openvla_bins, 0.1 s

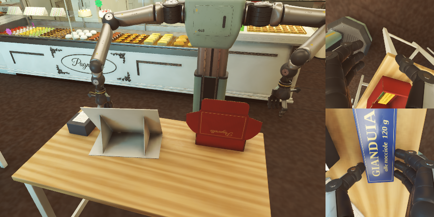R -359 30 1442, 2 83 56, 30 -54 79, 53, tips 0 -36 144, 23 35 146, 0 34 146, -23 34 146. L 619 9 1259, 2 84 55, 6 55 -84, 59, tips 0 40 145, 23 -38 146, 0 -38 147, -23 -37 147. Base. Camera 1642, -3 -83 -55

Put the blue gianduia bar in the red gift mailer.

133 112 120 128 128 128 77 128 128 128 128 128 128 128 128 128 128 128 128 128 128 128 128 128 128 120 128 128 128 128 128 128 128 128 128 128 128 128 128 128 128
